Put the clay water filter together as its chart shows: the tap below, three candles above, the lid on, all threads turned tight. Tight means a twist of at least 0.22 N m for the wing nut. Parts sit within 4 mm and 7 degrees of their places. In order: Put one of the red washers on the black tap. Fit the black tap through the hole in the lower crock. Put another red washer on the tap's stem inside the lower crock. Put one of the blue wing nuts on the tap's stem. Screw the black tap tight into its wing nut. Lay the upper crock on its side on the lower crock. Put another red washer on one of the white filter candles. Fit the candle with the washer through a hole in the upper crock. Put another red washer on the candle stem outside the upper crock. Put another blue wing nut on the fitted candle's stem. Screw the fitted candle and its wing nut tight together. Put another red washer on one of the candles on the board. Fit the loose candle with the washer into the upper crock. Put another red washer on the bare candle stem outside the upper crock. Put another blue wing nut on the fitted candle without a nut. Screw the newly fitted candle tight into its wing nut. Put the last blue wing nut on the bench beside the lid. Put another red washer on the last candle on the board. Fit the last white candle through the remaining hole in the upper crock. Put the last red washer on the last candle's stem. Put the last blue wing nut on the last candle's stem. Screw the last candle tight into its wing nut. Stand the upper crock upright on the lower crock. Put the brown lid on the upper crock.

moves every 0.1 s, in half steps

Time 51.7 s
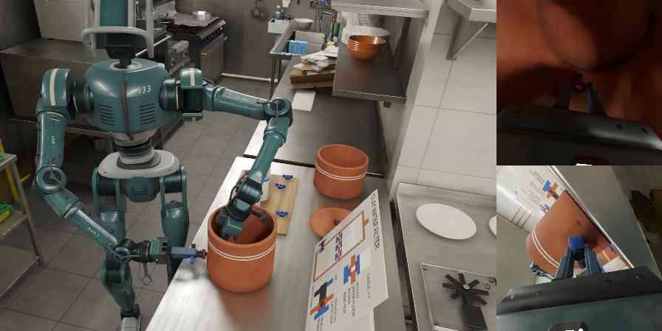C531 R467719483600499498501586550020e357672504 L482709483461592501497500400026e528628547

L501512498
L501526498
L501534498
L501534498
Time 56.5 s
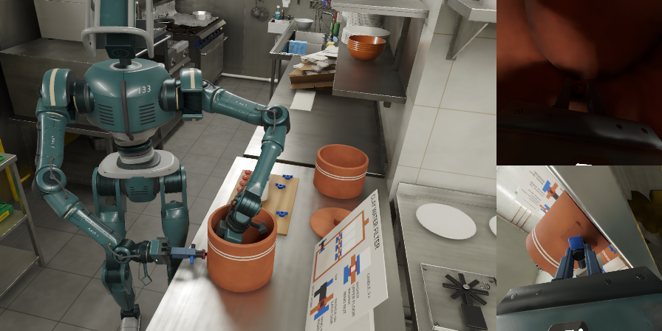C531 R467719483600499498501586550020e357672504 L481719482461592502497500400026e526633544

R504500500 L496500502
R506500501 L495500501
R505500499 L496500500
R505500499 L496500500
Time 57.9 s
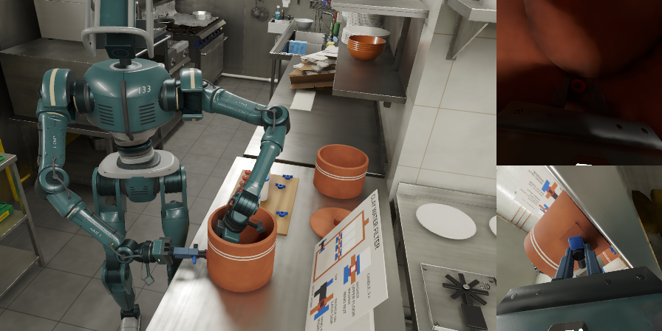C531 R469719484600499498501586550020e359672504 L480719483461592501497500400035e526633544

L509490501
L519476499
L517452498
L510430499
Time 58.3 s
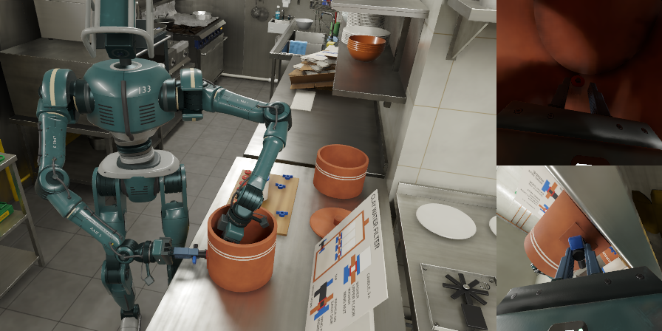C531 R469719484600499498501586550020e359672504 L483712483461592501497500400035e527631546

L507408500502500501500
L509396501e511458525
L510390499e507454520
R500500500 L509388501499504502503e507464523
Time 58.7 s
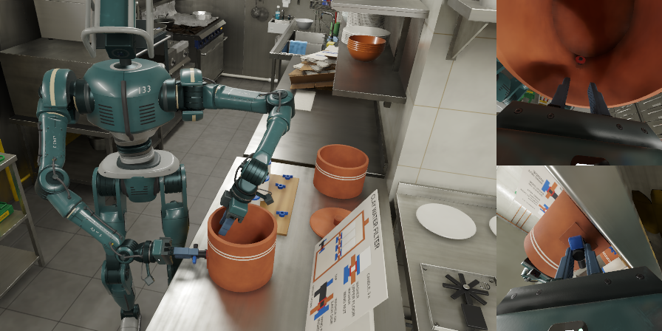C531 R469719484600499498501586550020e359672504 L485690482461592501497500400035e529622551

L514390508490522506500e511478529
L520392517480544511500e512480535
L527410530468566516500
L533432538458580520500
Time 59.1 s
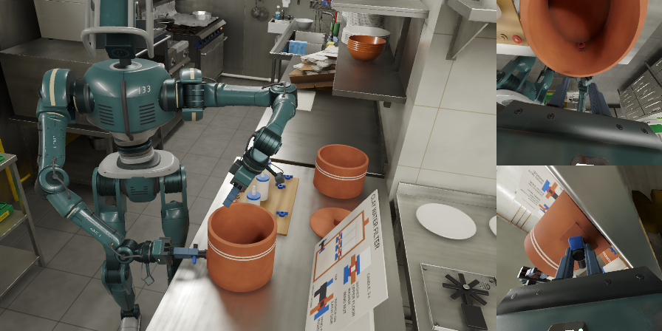C531 R469719484600499498501586550020e359672504 L490668487454589500462480410038e532619559

L543454549453586521500
L549474554448584521500
L552494561447582520500
L557508566442582520500
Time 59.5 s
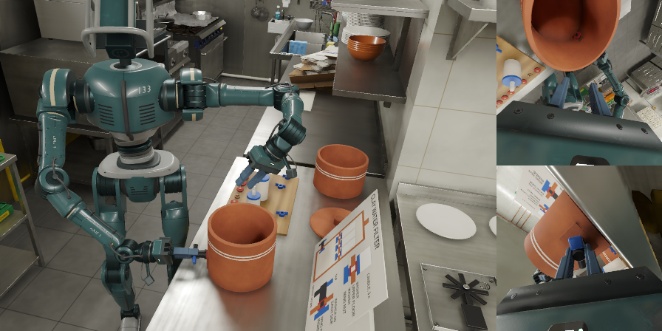C531 R469719484600499498501586550020e359672504 L499664497443582500428450453038e536623573

L560526568440580520500
L563542567435576520500
L561554566436570518500
L558562564436566518500
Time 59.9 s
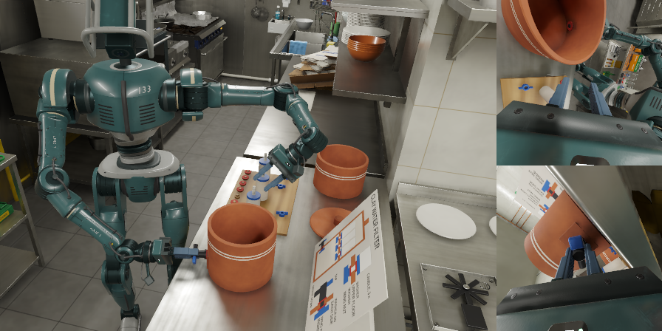C531 R469719484600499498501587550020e359672504 L514673513430572500432434531038e537628586

L552572558435564515500
L549582554434560514500
L545588550434556514500
L541590545434554514500
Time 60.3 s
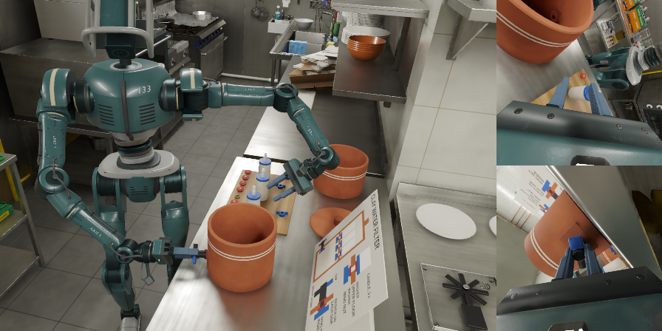C531 R469719484600499498501587550020e359672504 L524691525422562499464456582038e536630590

L536592537436550514500
L530594532439546513500
L523586525446538510500e497526433
L514568515459526506500e495530446
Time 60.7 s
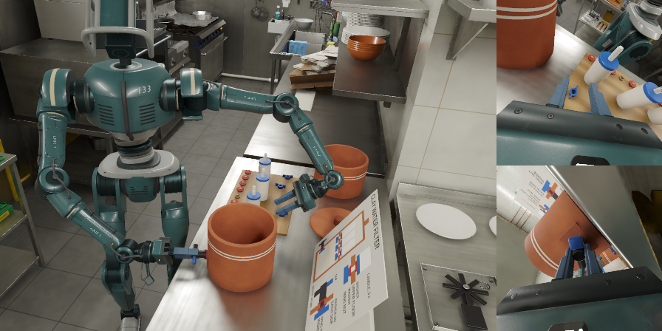C531 R469719483600499498501586550020e359672504 L530710531416554499494492599038e536635578

L510542506473516503500
L502520504
hold
hold
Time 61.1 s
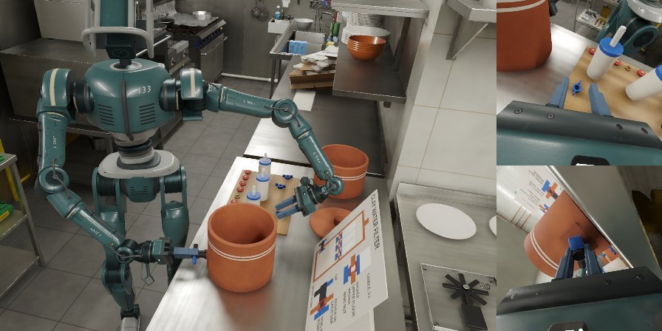C531 R469719484600499498501586550020e359672504 L531714531415553499499500600038e535638574

hold
hold
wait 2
L495516501500506500500
L487532502500512500500
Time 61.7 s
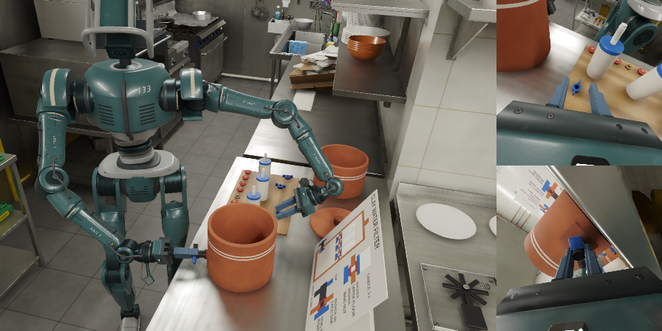C531 R469719484600499498501587550020e359672504 L530717532415553502502500600038e535639573

L481544501500514500500
L478546501500512500500
L481540501
L486528501
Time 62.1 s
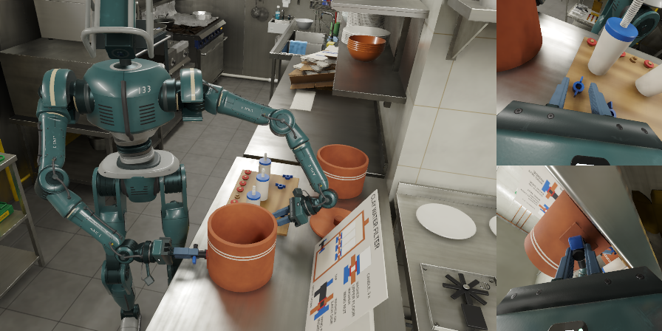C531 R469719483600499498501586550020e359672504 L526725532415553507508500600038e533644567

L493514500
hold
hold
L500500500500500500462
hold
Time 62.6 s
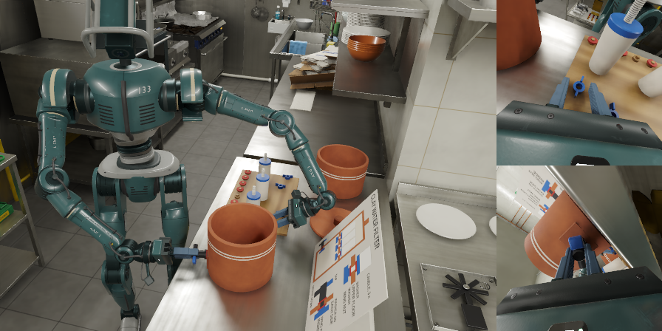C531 R469719483600499498501586550020e359672504 L525726532416553507508500600038e533645567

hold
hold
hold
hold
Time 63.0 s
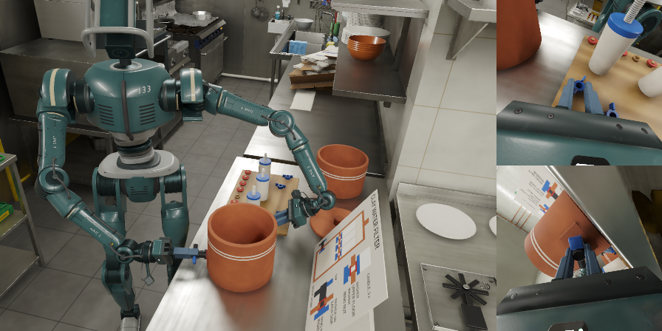C531 R469719483600499498501586550020e359672504 L525727532415553507508500600019e533645567

hold
hold
L500478500
L499456497504498498500
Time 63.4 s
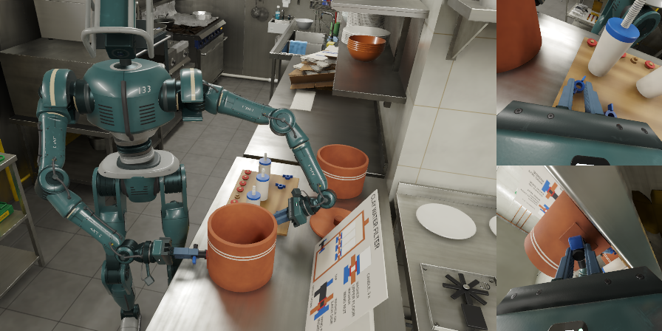C531 R469719483600499498501586550020e359672504 L525723532416553507508499600019e533644568

L494436494517488494500
L488424488533478491500
L483408478547466488500
L476398470558458483500
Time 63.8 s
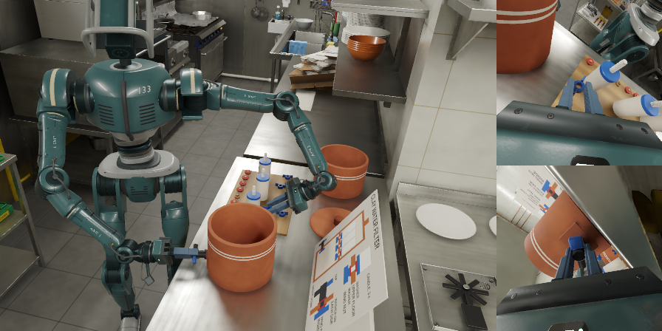C531 R469719483600499498501586550020e359672504 L522706528419559506488473596019e536634579

L468396463564450482500
L467402458565446480500
L464406451565444480500
L460410446565440480500
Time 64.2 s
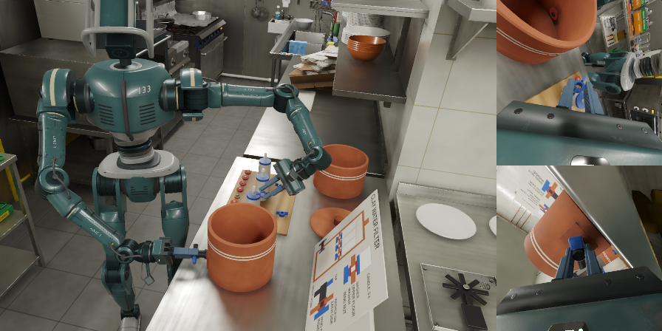C531 R469719484600499498501586550020e359672504 L515684519427568506449440562019e536630587

L454416443565436480500
L450422438565432480500
Re500498500 L446430434564426477500e499474451
L445440431564422477500e496466444
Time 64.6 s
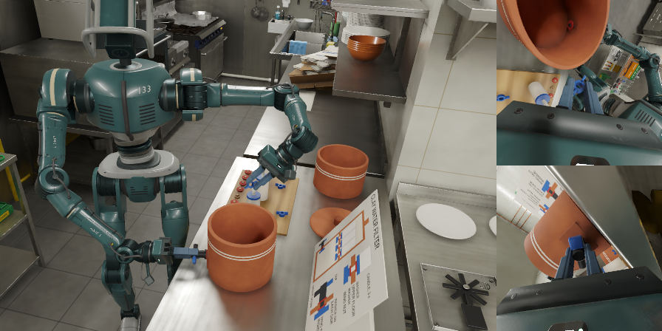C531 R469719483600499498501586550020e359672504 L504668505437577504423437497019e537626580

L447454432563418476500
L449474433560416477500
L453492438555414477500
L457510443553412477500
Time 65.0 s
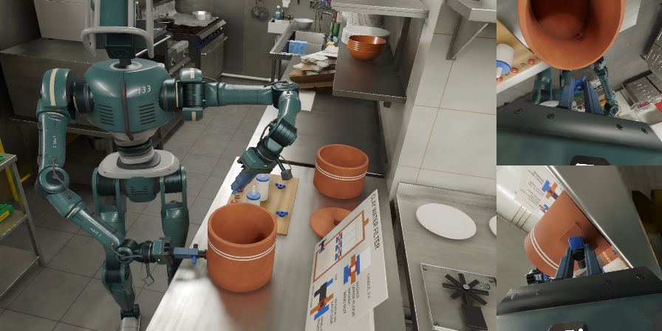C531 R469719483600499498501586550020e359672504 L493664492448586503438465430019e534619567

L462528450547412479500e481474445
L470546457542416480500e480474451
L477554468533428482500e484488460
L486550480524444486500e488496472
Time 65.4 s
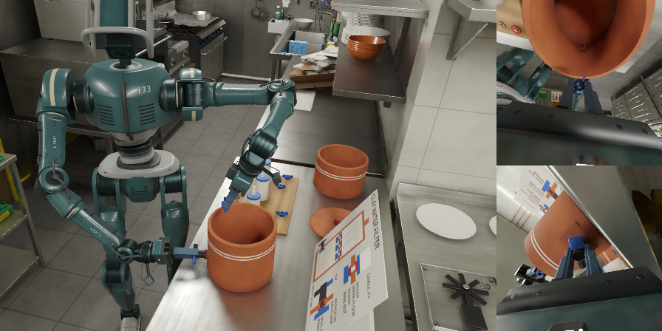C531 R469719483600499498501586550020e359672504 L487673484459591502485496401019e530615556

L493538489514464492500e492498482
L498518496506482497500e498504492
Le499502497
L500500500
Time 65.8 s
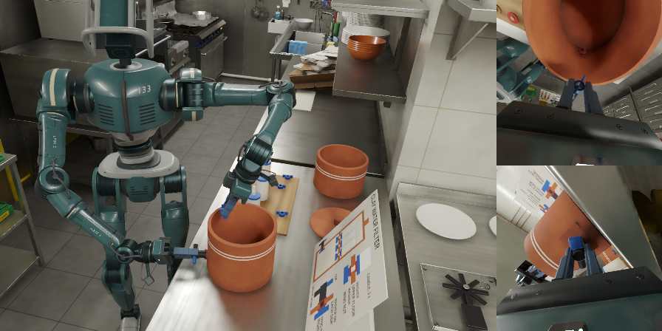C531 R469719484600499498501586550020e359672504 L487677483461592501498500400019e529615554

hold
L500500500
hold
hold
R491500499 L497524501
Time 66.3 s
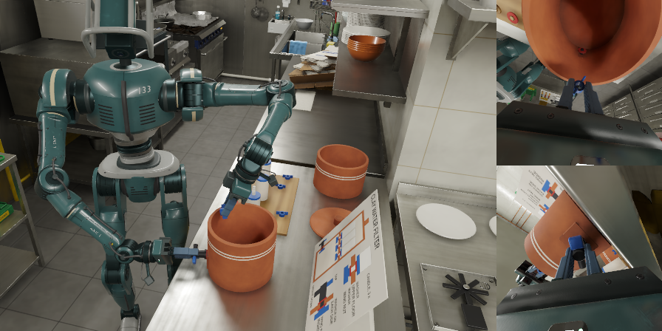C531 R468719484600499498501586550020e359672504 L486677482461592501497500400019e529615554

R484500500 L495550501
R487500499 L490570501
L488578500
L490582501
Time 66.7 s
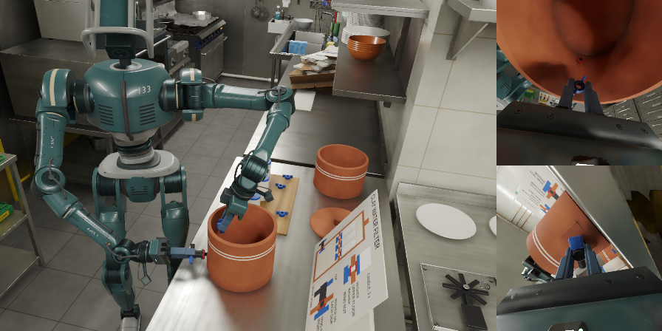C531 R466719483600499498501587550020e356672504 L484690483461592502497501400019e529619551

L492582502
L493568500
L494552499
L496528500
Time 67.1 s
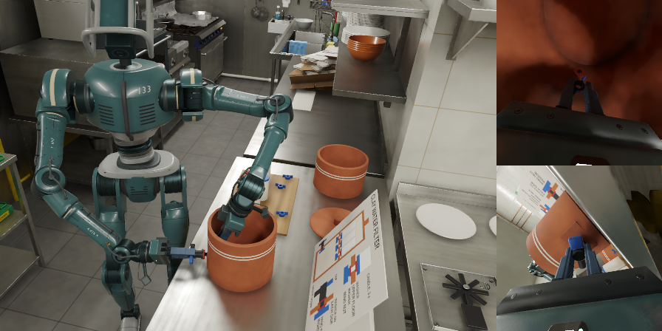C531 R466719483600499498501587550020e356672504 L482706483461592502497500400019e528625548

hold
hold
hold
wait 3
L500516500
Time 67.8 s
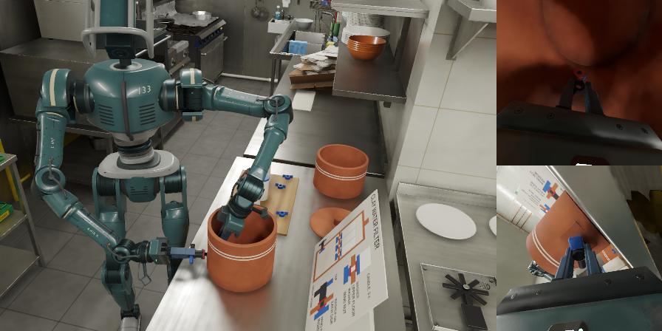C531 R466719483600499498501586550020e356672504 L482706483461592501497500400019e528625547

L502532501
L502542501
L503540499
L500538500
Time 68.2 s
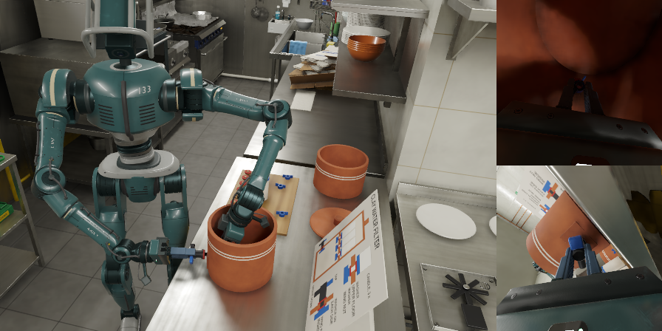C531 R466719483600499498501586550020e356672504 L483714483460592502497500400019e527629545

L498534499499500497500
L499522502
hold
L500500500
hold
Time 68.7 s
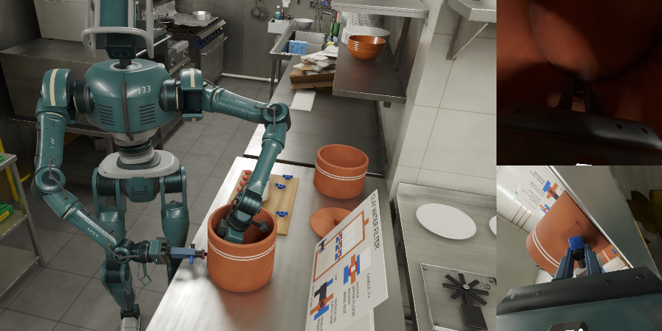C531 R466719483600499498501586550020e356672504 L483719483461592501497500400019e526631544

hold
R504500500
R506500501 L497500501e497494494
R506500501
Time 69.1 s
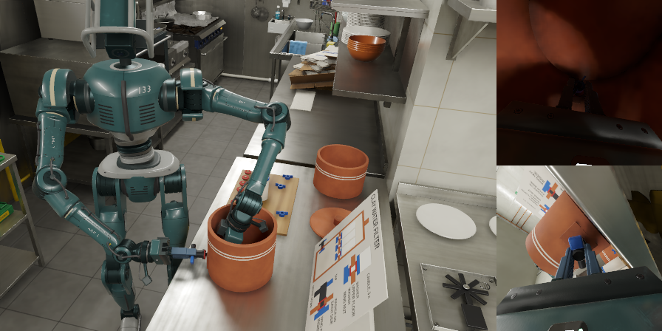C531 R467719484600499498501586550020e357672504 L482719483461592501497500400019e526630544

R507500500 L497500498
R509500501 L496500500
R509498501
hold
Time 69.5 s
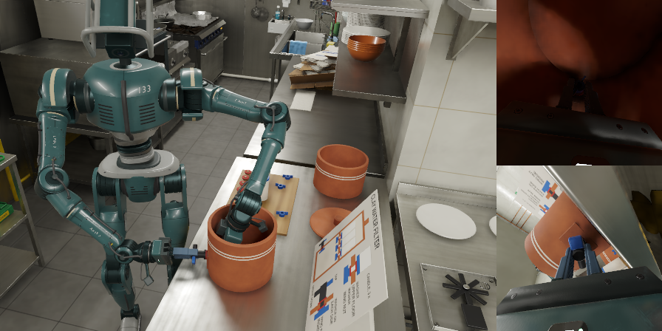C531 R468719483600499498501586550020e358672505 L482719483462592501497500400019e525630543

hold
L496500500
L493500500
L488500500
L484500500
R500500500 L500500500500500500500
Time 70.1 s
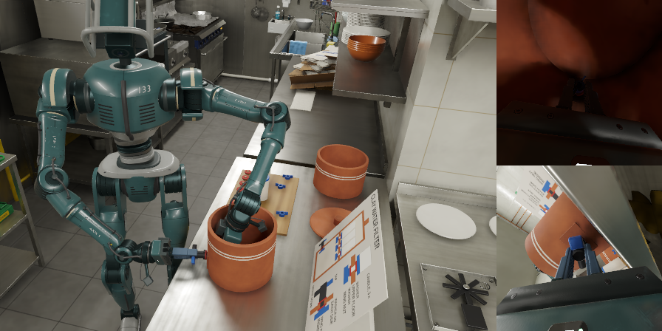C531 R468719483600499498501586550020e358672505 L482719483462593501497500400019e525629543

hold
hold
hold
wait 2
L497500501501500503500
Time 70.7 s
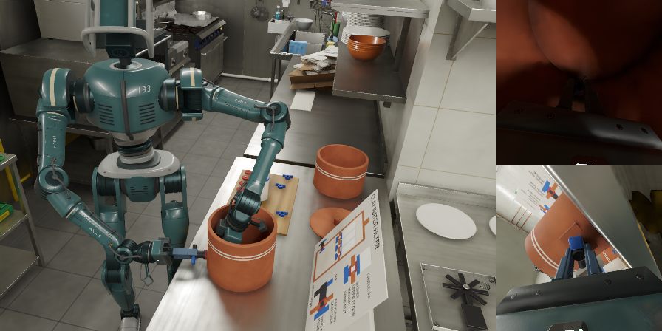C531 R468719483600499498501586550020e358672505 L482719483462592501497500400019e525629543

L496500500
L496500500
R502500501507500500500
R503500499547500499500
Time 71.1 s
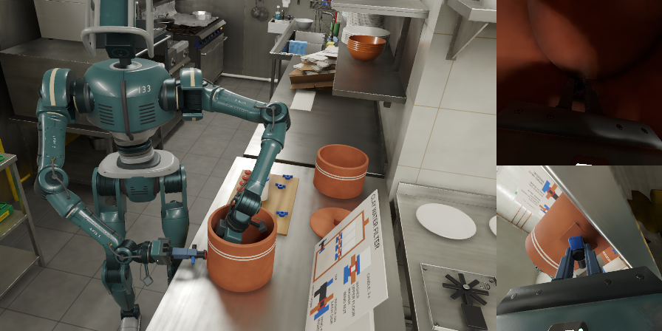C531 R468719483600499498502586552020e358672505 L481719483461592501498500400019e525630543

R503498499589500499500
R503498499609500499500
R503498499614498499500e514484492
R503500499615498498500
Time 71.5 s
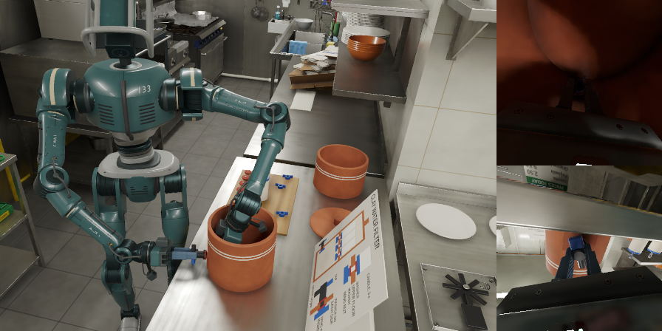C531 R468719483600499498502530595020e359670503 L481719483461592501497501400019e525630543

R503500499615500498500e516486493
R503500499614500499500
R503500499612500498500
R503500499615500498500
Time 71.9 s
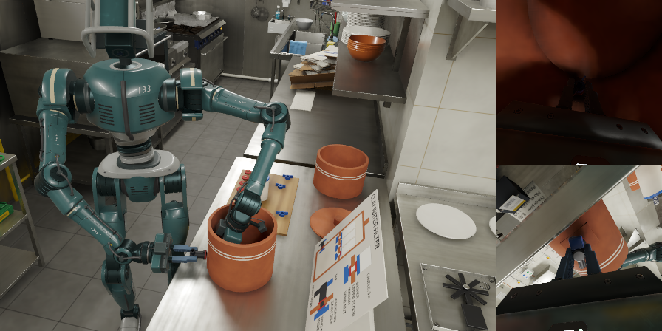C531 R468719483600500498501450587020e361667502 L481719483461592501498500400019e525630543

R503500499615500498500e501504503
R503500499615498498500
R503500499615500498500
R504500500612500498500e501504503 L502500501
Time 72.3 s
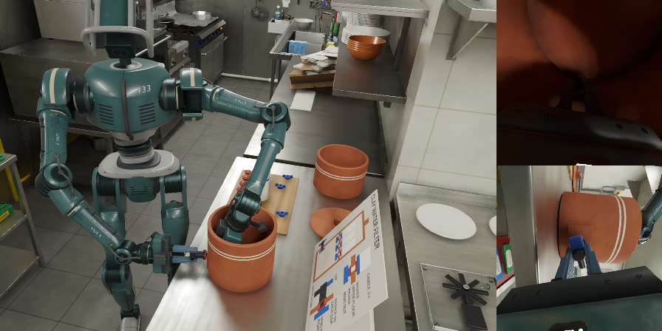C531 R468719483600499498500402520020e362667502 L481719483461592501498500400019e525630543

R504502500613500497500 L504500500
R502502501615500498500 L504500500
R500500500612500498500 L504502500
R500500500612500498500 L504500500
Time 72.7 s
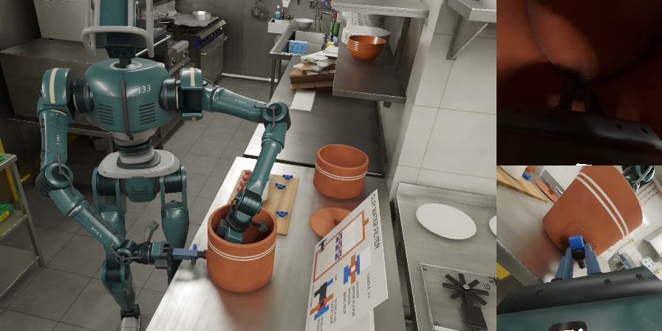C531 R468719483600500498499419441020e362667503 L482719483461592501497500400019e525630543

R500502500606500497500e511492497
R500502500568500498500
hold
hold
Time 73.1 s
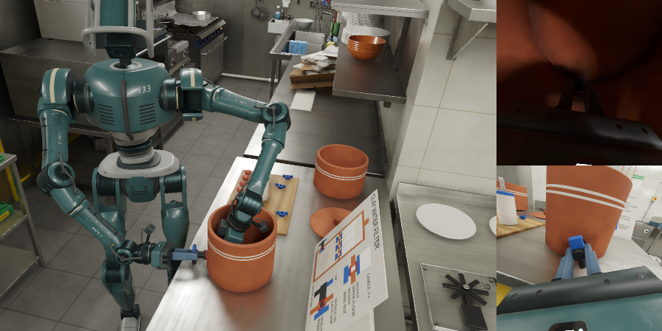C531 R468719483600499498498458409020e364666502 L482719483461592501497500400019e526630544

hold
R500500500500500500500 L503500499
hold
L503500499
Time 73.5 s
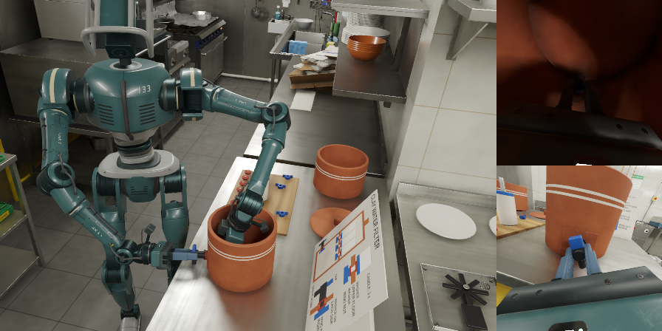C531 R468719483600499498498458409020e364666502 L483719483461592501497500400019e526630544

hold
hold
hold
R500500500453500501500 L497500501499500490500
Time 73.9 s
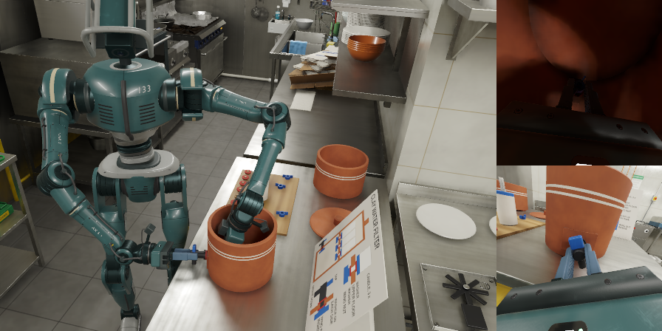C531 R468719483600499498498458409020e364666502 L483719483461592501497500400019e526630544

R500500500407500501500 L497498501499500481500
R498498499390500503500
R498498499388500502500 L501500498500500496500
R500498500388500502500
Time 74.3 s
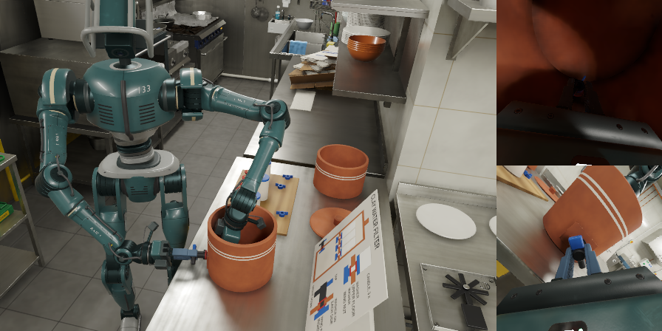C531 R468719483600499499499408462020e361669503 L483718483469595501497500400019e525628542

R502498501388502502500
R500498500386502501500
R499498502386500501500
R499498502387500503500
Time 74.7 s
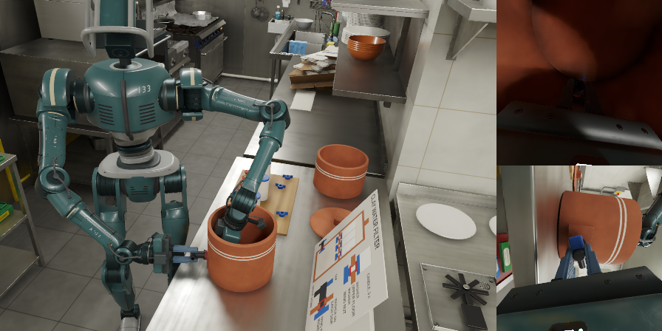C531 R468719483600499498500406533020e359672505 L483718483469595501497500400019e525628542

R501498503388502502500
R499498502388500502500e493512508
R501498503388500502500
R502500501388500502500
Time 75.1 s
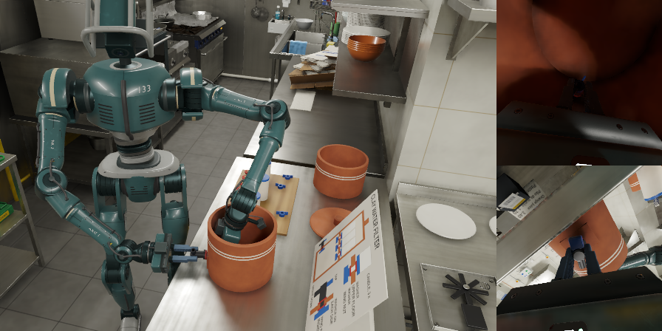C531 R468719483600500498502471596020e356675506 L483718483469595501497500400019e525627542

R501500503388500502500
R499500502388500502500 L498500499
R499500502388500502500e495514509
R499500502386500501500
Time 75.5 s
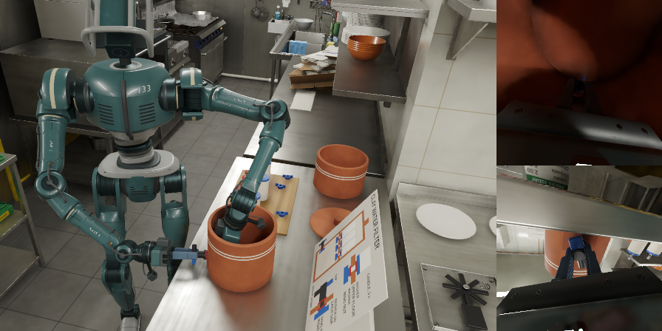C531 R468719483600500498502551586020e355679509 L483719483469595501497500400019e525628542

R500500500395500501500
R500500500434500501500
hold
R500500500496500500500
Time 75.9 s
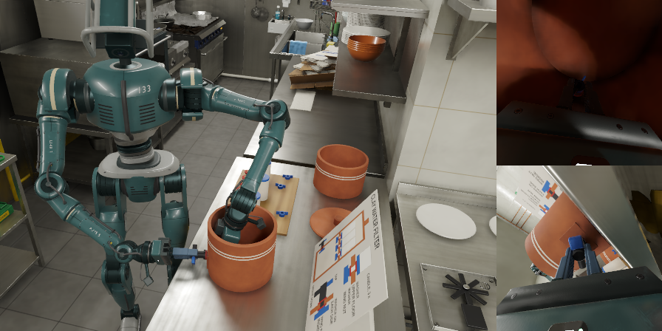C531 R468719483600500498501586550020e354681511 L483718483469595501497500400019e525628542

hold
hold
hold
L496500500
L493500500
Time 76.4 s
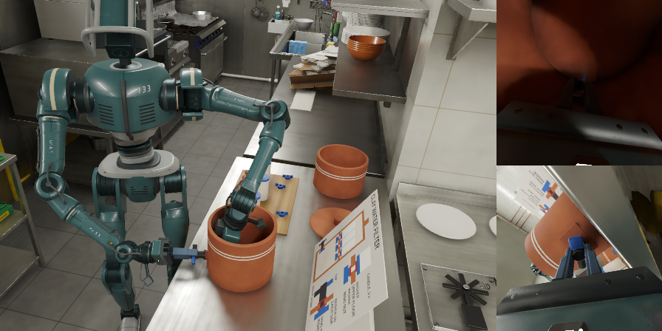C531 R468719483600499498501587550020e354681511 L482719483469595501497500400019e525628542

L490500501
L488500500
R500500500 L500500500500500500500
hold
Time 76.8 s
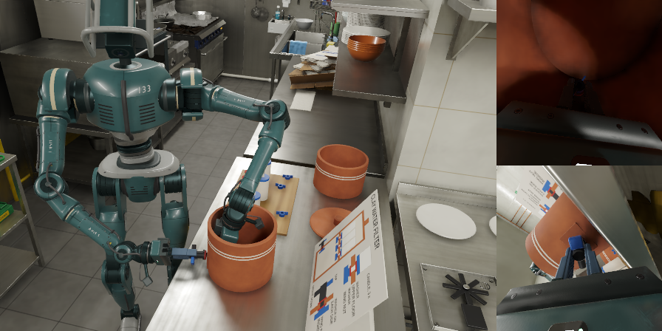C531 R467719483600499499501587550020e354681511 L482718483469595501497500400019e524627542

hold
hold
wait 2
L499500502500502500500
R500500500504500500500 L497500501499502497500
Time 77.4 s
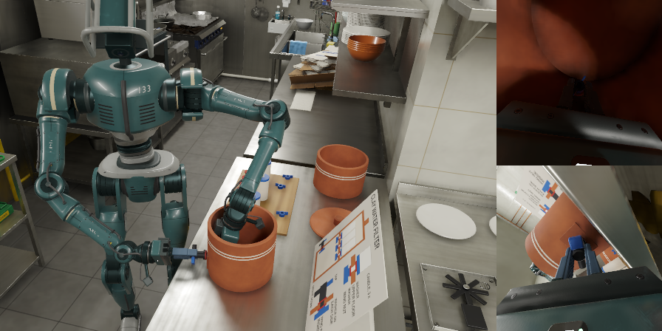C531 R468719483600499499501587550020e354681511 L482719483469595501497500400019e524627542

R500500500528500500500 L497500501
R500500500556500500500 L497500501
R502500501568500498500
R502500501570500499500
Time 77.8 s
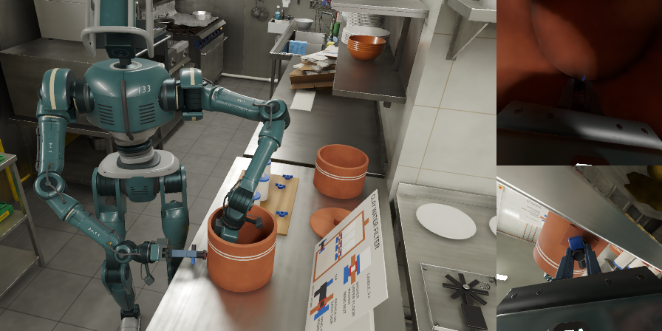C531 R467719483600499498502565576020e354680510 L482718483470596501497500400019e524627542

R502500501570498499500
R502500501572498500500
R502500501572500500500
R502500501566500499500
